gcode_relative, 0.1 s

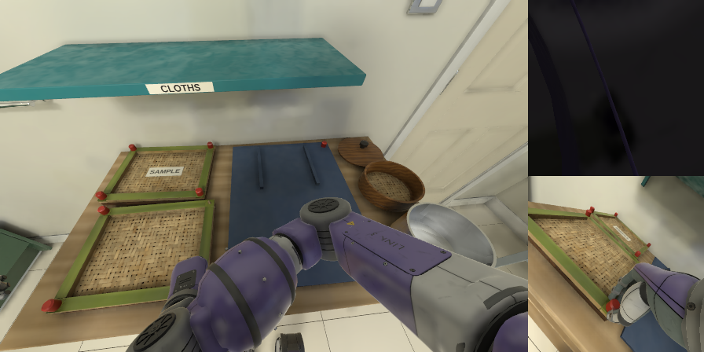R 229 137 51, 0 0 -100, 97 26 0, 18, tips 14 28 125, 24 61 126, 6 62 125, -10 43 56. L 200 484 138, 23 -26 -94, -62 71 -34, 92, tips 15 7 125, 21 -100 126, 4 -100 125, -12 -101 122. Base. Head -5 50. Camera 153 -7 516, 64 -6 -77, -9 -100 0

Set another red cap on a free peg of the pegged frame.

T1 G91 G1 X1.0 Y0.1 Z6.7 A0.0 B0.0 C0.0 S24.1
T1 M100 (thumb) 0.4 -2.5 -0.5
T1 M100 (index) 0.0 4.0 -0.5
T1 M100 (middle) 0.0 2.8 0.0
T2 G91 G1 X0.0 Y0.0 Z0.0 A0.0 B0.0 C0.0 S92.2
